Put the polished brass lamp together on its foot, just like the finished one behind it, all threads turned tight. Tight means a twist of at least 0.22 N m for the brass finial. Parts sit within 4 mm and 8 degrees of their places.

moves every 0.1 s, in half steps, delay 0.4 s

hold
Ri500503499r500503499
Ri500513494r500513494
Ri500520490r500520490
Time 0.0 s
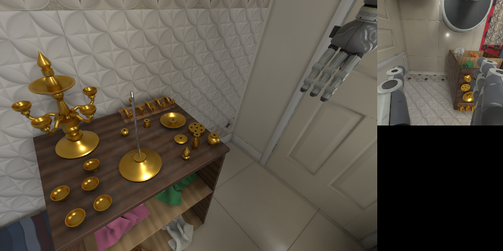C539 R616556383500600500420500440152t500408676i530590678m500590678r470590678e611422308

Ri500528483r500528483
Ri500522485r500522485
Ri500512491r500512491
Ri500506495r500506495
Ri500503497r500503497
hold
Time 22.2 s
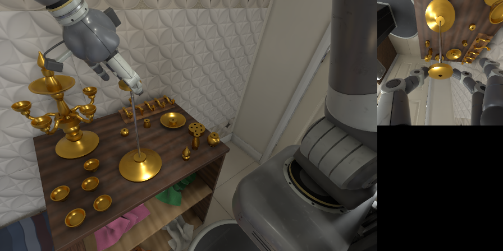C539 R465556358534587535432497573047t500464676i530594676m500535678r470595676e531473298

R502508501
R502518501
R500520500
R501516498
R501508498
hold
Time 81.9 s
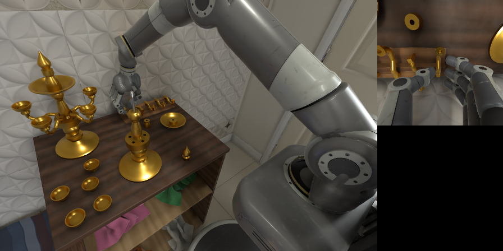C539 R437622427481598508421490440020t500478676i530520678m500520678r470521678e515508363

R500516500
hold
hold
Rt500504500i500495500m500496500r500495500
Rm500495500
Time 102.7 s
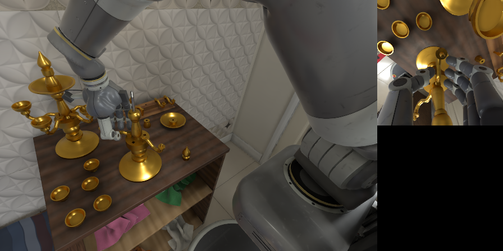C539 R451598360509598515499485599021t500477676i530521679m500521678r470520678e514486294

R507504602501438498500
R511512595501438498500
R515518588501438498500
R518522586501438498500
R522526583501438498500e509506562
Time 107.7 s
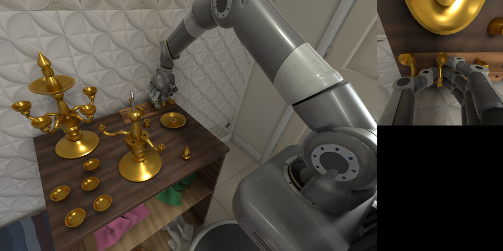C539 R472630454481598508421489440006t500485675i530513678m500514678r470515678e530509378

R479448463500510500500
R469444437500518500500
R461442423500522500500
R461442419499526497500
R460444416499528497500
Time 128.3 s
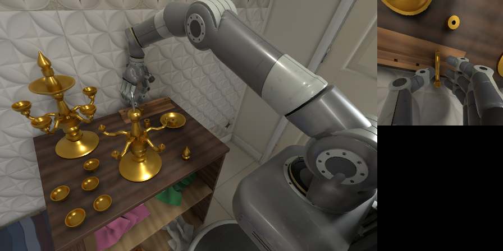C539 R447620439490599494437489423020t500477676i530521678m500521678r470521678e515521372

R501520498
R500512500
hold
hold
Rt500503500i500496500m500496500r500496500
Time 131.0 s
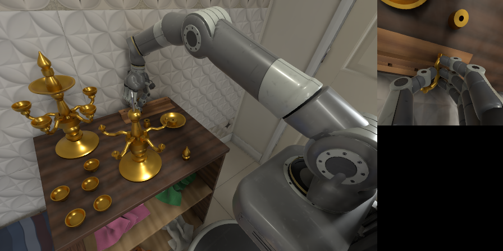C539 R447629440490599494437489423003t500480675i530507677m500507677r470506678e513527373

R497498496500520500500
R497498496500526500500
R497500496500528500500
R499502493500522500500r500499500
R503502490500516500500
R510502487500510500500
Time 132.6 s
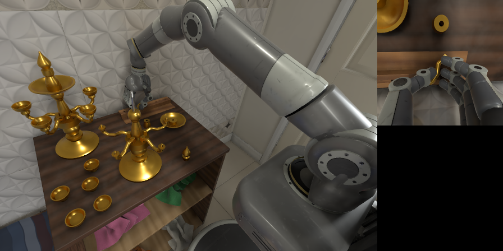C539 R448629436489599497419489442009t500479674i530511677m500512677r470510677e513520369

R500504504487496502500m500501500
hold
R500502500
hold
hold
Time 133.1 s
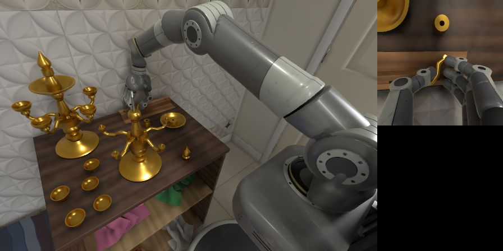C539 R448630437489599490420485442015t500479676i530518678m500517678r470518678e513525373

R500480500t500498500i500503500m500502500r500503500
R502458497t500497500
R508444477501498503500t500498500m500502500
R518442455503496504500
R526438437506494506500
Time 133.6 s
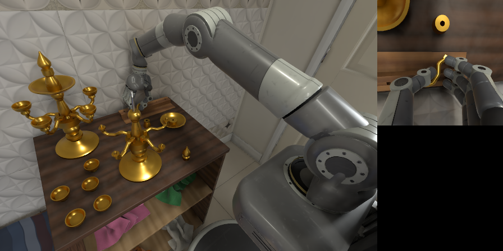C539 R448630437489599487421483442015t500480676i530518678m500518678r470518678e514527374

R532436426509492505500
R538438420510492506500e541388427
R542440416510492508500e552396424
R548442414509490509500e562404427
R552444415507488508500
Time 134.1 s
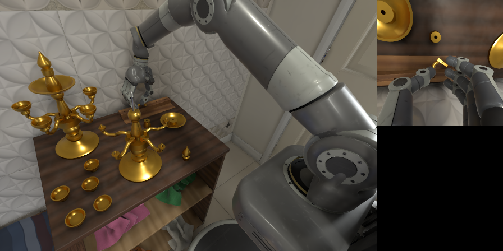C539 R451616429486598489423482439019t500477676i530521678m500520678r470521678e519507367

R555448414508488507500
R557452415506488506500
R558456413503488504500
R558458416500488500500
R557458415499490497500
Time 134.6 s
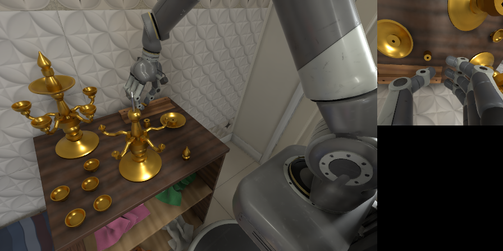C539 R463600406477597498430482431020t500477676i530521678m500520678r470521678e535479346

R554456411499490497500
R548454410497492498500
R537452409497496498500
R511458406
R484468406
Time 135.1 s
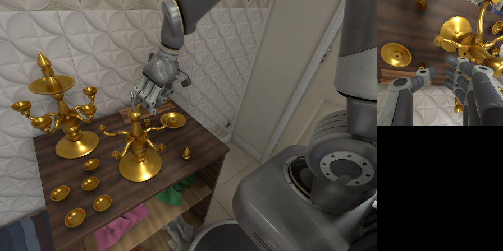C539 R478587382474597500439483423020t500477676i530521678m500520678r470521678e556464328

R467512429
R464564457
R475584479
R488572493
R497542498
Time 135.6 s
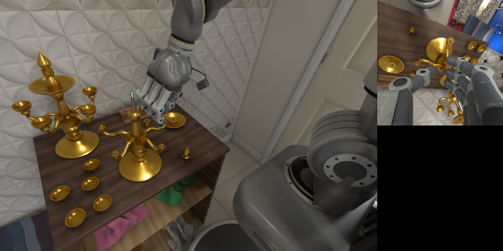C539 R485576356474597498441483421020t500477676i530521678m500520678r470521678e575459312

hold
R500502500
hold
R500502500
R499516502
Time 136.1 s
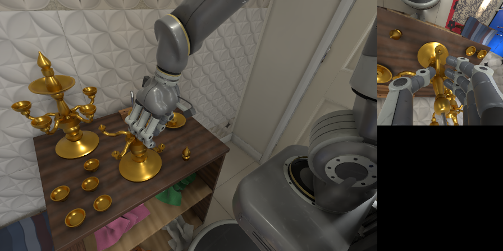C539 R479592350475597498441483421020t500477676i530521678m500520678r470521678e563461318

R499534502
R499540502
R500534500
R501520498
hold
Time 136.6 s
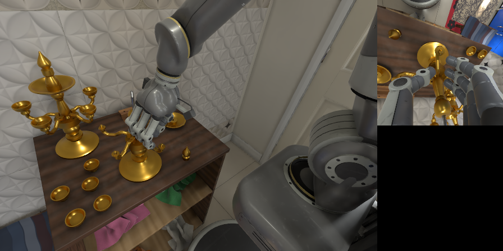C539 R479594350475597497441483421020t500477676i530521678m500520678r470521678e562461318

hold
Rt500503500i500498500m500498500r500498500
Rt500505500i500496500m500495500r500496500
Rt500505500i500496500r500496500
Rt500505500i500495500m500495500r500496500
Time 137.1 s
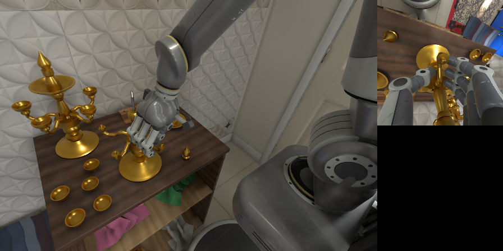C539 R479601350475597497441483421020t500477676i530521678m500520678r470521678e557463321

Rt500501500i500495500m500495500r500496500
Ri500495500m500495500r500496500
Rt500499500i500495500m500500499r500499500
Ri500495500m500501500r500501500
Rt500504499i500499500m500498500r500499500
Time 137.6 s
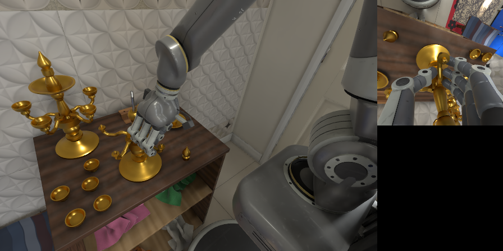C539 R479601350475597497441483421010t500482676i530516678m500515678r470516678e557463321

Rt500511496i500497498m500493498r500495498
Rt500518492i500493496m500490496r500491496
Rt500520491i500490496m500489496r500490496
hold
hold
Rt500518492i500491496
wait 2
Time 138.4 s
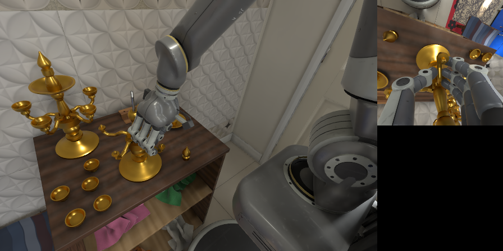C539 R479601350475597497441483421007t500483676i530512678m500513678r470514677e557463321

hold
R500494500498500499500
R499488502497500496500
R499484502
R500482500498500499500
R500478500498500499500
R500478500
R500478500
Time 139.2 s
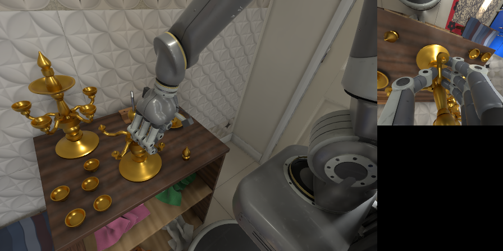C539 R479599350476597496441483421006t500483676i530512678m500513678r470514677e558463321

R500478500498500499500
R500486500
hold
hold
hold
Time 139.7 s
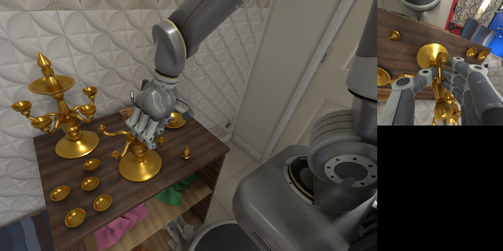C539 R479594350477597495441482421006t500483676i530512678m500513678r470514677e561462319

R500488500
R502476501
R509464500500506500500
R519456499500516500500
R542456498500534500500
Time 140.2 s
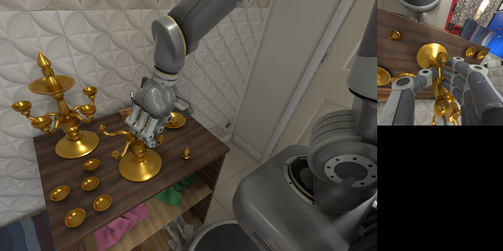C539 R479593350477597495441482421006t500483676i530512678m500513678r470514677e561461319

R563460498501552498500
R570466502501560498500
R567470508500562500500
R561474514498562499500
R556478518498564499500
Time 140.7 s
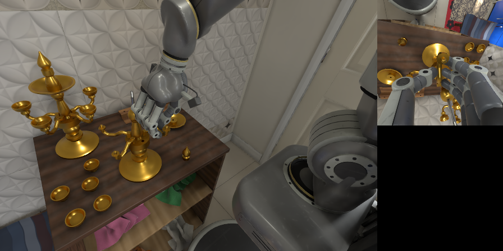C539 R485582350476597499427482434006t500483676i530512678m500513678r470514677e572460313

R550482526499564497500
R543486533499562497500m500489495r500491497
R534490542499562497500
R524496548499564497500
R512502552500564500500
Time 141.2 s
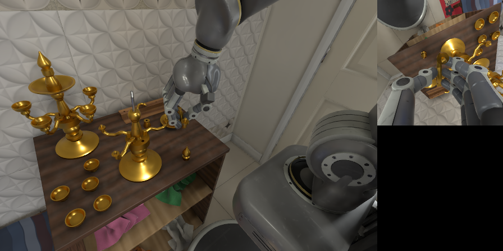C539 R503575354479597512403481486006t500483676i530512678m500513678r470514677e590460301

R502504554500562500500
R494506552500562500500
R487510552500562500500
R480512548500562500500
R475512545500562500500
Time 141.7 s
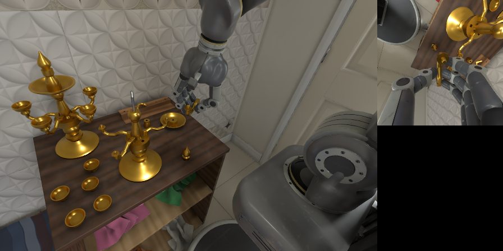C539 R510574366490597520412482544006t500483676i530512678m500513678r470514678e587460298

R469512542502562501500
R465514538502562501500
R457514531502562501500
R452514524502562501500
R448512515502562501500
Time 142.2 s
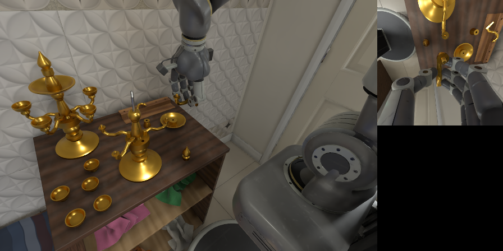C539 R505577380503598521452483586006t500483676i530512678m500513678r470514678e573460312

R446510506502562501500
R445510499502560501500
R443512491501560503500
R443510487501562503500
R444510482500562500500
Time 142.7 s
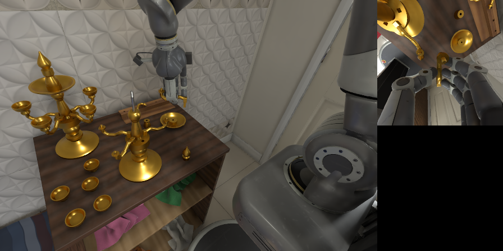C539 R493580386515597517509482598006t500483676i530512678m500513678r470514678e558464329

R440512476500562500500
R439516473502562501500
R440520469502560501500
R442526468501558503500
R453534474501550503500
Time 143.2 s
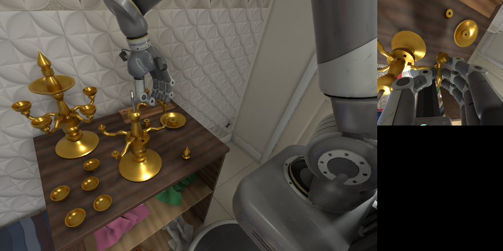C539 R478583383522597506562482576006t500483676i530512678m500513678r470514678e543471338

R470536481502538501500
R487522490500520500500
R497506498499506502500
R502498501
hold
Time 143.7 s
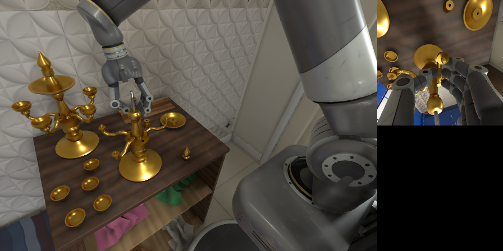C539 R463591375522598495592481534006t500483676i530512678m500513678r470514678e529480341

hold
hold
R500508500
R501516498
R499516497501498498500
R500512500
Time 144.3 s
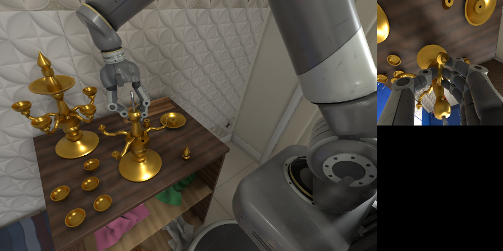C539 R462593374521598494594482528006t500483676i530512678m500513678r470514678e527481341

R500512500502500501500
R502512501
hold
hold
hold
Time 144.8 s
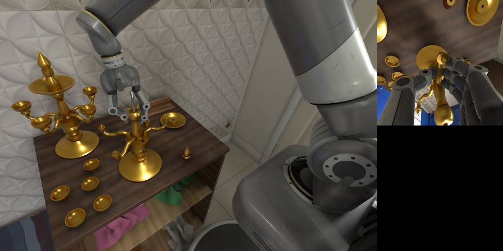C539 R461596374522597495594481529006t500483676i530512678m500513678r470514678e526482342

R501502498502500501500
R500508496503500504500
R500512496503500504500
R501512498
R501510498502500501500
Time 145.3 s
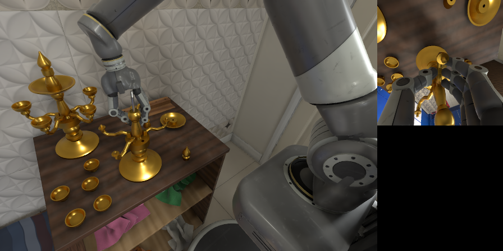C539 R462598374521598495594481529006t500483676i530512678m500513678r470514678e526482342

hold
hold
Rt500513495i500492497m500491497r500493498
Rt500505498i500497499m500497499r500498499
Rt500499500i500501500m500501500r500501500
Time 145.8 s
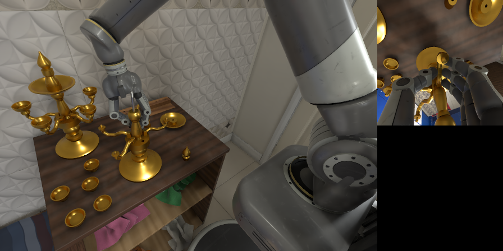C539 R462600374519598497594482529006t500483676i530512678m500513678r470514678e526482341

Rt500498500i500502500m500502500r500502500
Rt500497500i500503500m500503500r500503500
R500500500t500496500i500504500m500504500r500504500
Rt500495500i500507500m500506500r500505500
Rt500497500i500506500
hold
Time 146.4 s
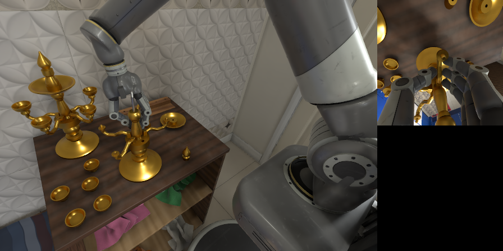C539 R462601373519598497594482528011t500481676i530513678m500515678r470516678e526482341

hold
hold
hold
R500496500
R500480500
R500460500
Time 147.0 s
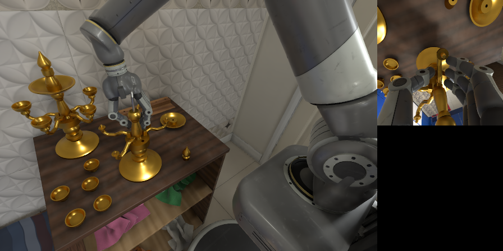C539 R462601373519598497594482528021t500477676i530521678m500521678r470521678e526482341

R500442500
R500436500
R500444500
R500458500
R500476500
hold
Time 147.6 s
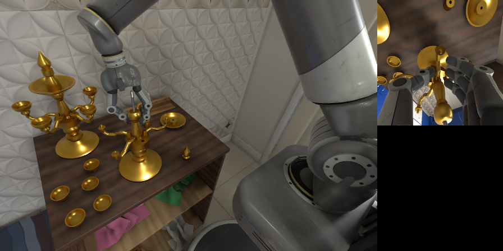C539 R462593373519598497594483528021t500477676i530521678m500521678r470521678e529479339

hold
hold
Rt500497501i500506502m500503501r500505502
Rt500480506i500522505m500520505r500522505
Rt500460507i500559503m500541505r500559503
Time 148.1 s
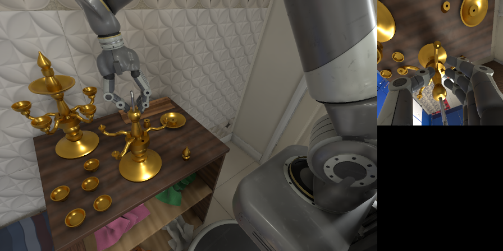C539 R462583373519598497594483528021t500477676i530521678m500521678r470521678e531477337

Rt500443501i500581488m500559499r500581488
Rt500450496i500570480m500546496r500570480
Rt500468494m500531494
Rt500483495i500518489r500519488
Rt500489496i500512491r500512492
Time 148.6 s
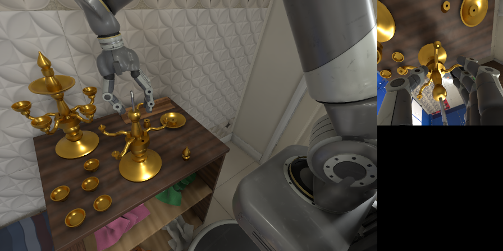C539 R462583373519598497594482528074t500452683i530560685m500549684r470560685e531477338

Rt500494497i500510493r500509494
R501496507t500505499i500507494m500492500r500507495
R500488521502500501500t500511500i500504497m500489500
R500490532503500502500t500511499m500489499
R501498539505498503500t500509499m500490499
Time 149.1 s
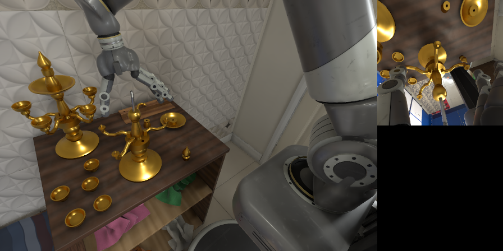C539 R462583373519598497594482528152t500409677i530619661m500590678r470620661e531477338

R500508541504498505500t500507499m500489499
R499514538504500505500t500506500m500488500
R499518538507500504500t500506500m500488500
R497520537507498504500t500507500m500487500
R497522535506498506500t500508500m500488500
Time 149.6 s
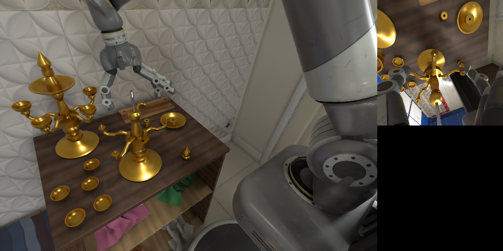C539 R462582381518598500594483529129t500422676i530625657m500574678r470625657e531478339

R497522535508500507500t500508499m500488500
R497524535508500507500t500509499m500488497
R496524532508498507500t500509500m500488493
R494526531508496507500t500510500m500487487
R494526531508496507500t500510500m500487485
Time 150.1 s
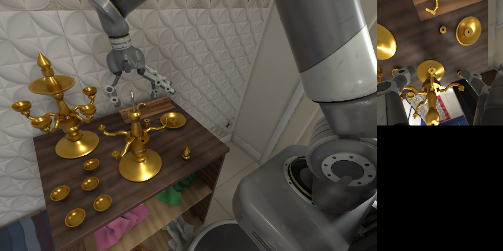C539 R461587391513599505595486529101t500431676i530625657m500555678r470625657e530480342

R494526531507494504500t500510500m500489489
R494528531507494504500t500510498m500490495
R494528531508494507500t500512491
R495528529508494507500t500512487m500495500
R495528529508492507500t500512484m500495500
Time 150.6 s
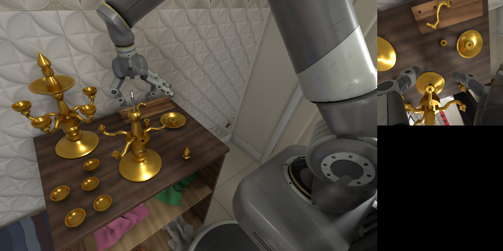C539 R459594400508599512595489530066t500444676i530625657m500534663r470625657e529482345

R492528530508492507500t500511489m500495500
R492528530507492508500t500509494
R493528528507492508500t500507499
R493528528508492507500t500505501
R492528530508492507500t500507501
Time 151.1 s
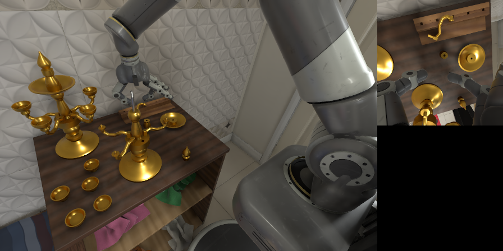C539 R457602409502598519593491536038t500463661i530625657m500524660r470625657e527485348

R492530530508492507500t500503500i500499500m500497499r500499501
R493530528505492507500t500503500i500500499m500500501r500501500
R492528527505492507500t500501499i500499500m500498499r500499501
R492530527506494506500t500503498i500496504m500495497r500495504
R493530528506494506500t500502500i500501500m500501500r500499500
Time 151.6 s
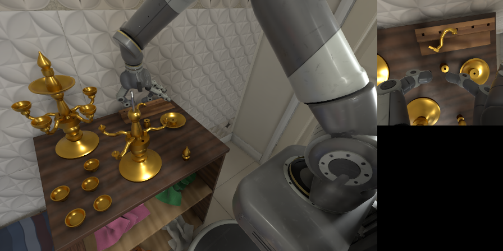C539 R455610417495597524590494543025t500473658i530625657m500522660r470625657e526488352

R493530528505494507500r500504496
R491528529505496507500i500502498r500503497
R492530527504496505500r500503497
R493532526504498505500r500503497
R493530526i500503497r500503497e495526522
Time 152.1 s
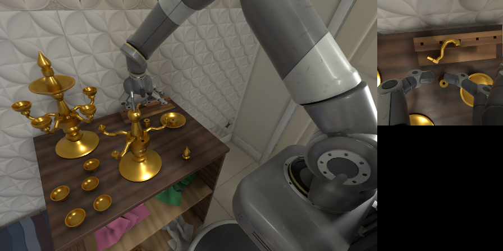C539 R453619425488595528587497549020t500476657i530623658m500519659r470618663e524493357

R494520519503500504500
R498510508
Rr500505495
Rr500506495
hold
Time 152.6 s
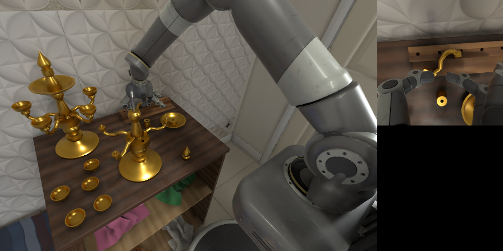C539 R450627433484594531586498550022t500476658i530622660m500521660r470616664e522499362

R499504502503502502500
R496508507509504505500r500505496
R496512511511504509500r500505496
R495516513513504510500r500505496
R495518513511504509500r500504496
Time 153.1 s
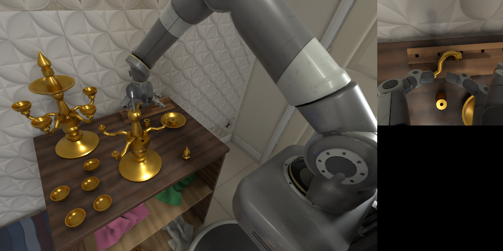C539 R450628433483593532586499550022t500476658i530622659m500521660r470617663e522500363

R494522510r500503497
R494520510
R497512510
R498508503
hold
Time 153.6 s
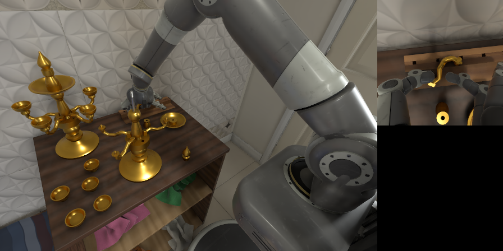C539 R449632436478588541588500547022t500476658i530622659m500521660r470623659e517502359

hold
hold
Rt500504500i500503497m500496500
Rt500505500m500495500
Rm500495500
Rt500504500i500503497m500495500
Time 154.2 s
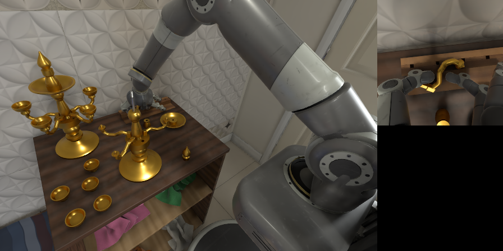C539 R448634438478588541588500547022t500476658i530622659m500521660r470624657e515505360

Rt500503500m500495500
Rt500503500m500495500
Rt500504500m500495500
Rt500504500m500499500
Rt500500499m500499499
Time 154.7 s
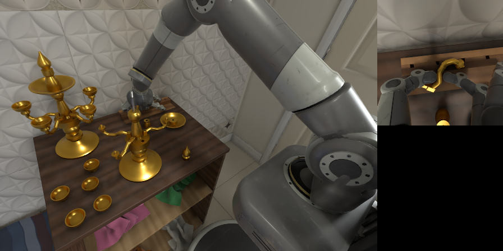C539 R448634438478588541588500547011t500481658i530621660m500515660r470624657e515505360

Rt500501498i500502498m500496497r500497503
Rt500501498i500498502m500494497r500493506
Rt500502499i500495504
Ri500494504r500492506
Ri500495504r500492506
Ri500494504r500492506
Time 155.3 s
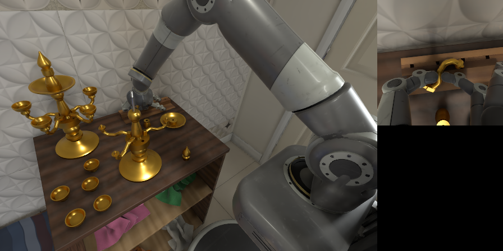C539 R448634438478588541588500547005t500484658i530620661m500512660r470624658e515505360

Ri500493505r500492505
Ri500496503r500493504
Ri500496502r500494503
Ri500499500r500493504
R500500500
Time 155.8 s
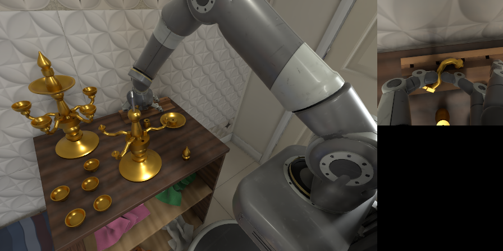C539 R448634438478588541588500547005t500484658i530611668m500511660r470611668e515505360

Rt500503499i500497502r500494503
Ri500495503m500495498
hold
hold
Rt500506496i500500499m500490494r500500501
